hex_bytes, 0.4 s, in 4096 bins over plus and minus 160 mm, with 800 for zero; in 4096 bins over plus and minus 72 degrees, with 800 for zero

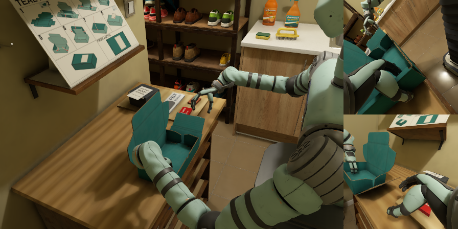R 106 681 1031, -24 78 -58, -97 -22 11, 54, tips 13 6 104, 18 73 105, 4 73 105. L -55 749 688, -3 100 -7, -37 -8 -93, 49, tips 13 -8 104, 18 -68 105, 4 -69 105. Base. Camera 767, -2 56 83, 100 4 0

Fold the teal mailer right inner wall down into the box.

965844A507EC7BE7105258008008008008008008008008008008008008008008005DA8008008007FA7E27F87FE7F17FA800800800
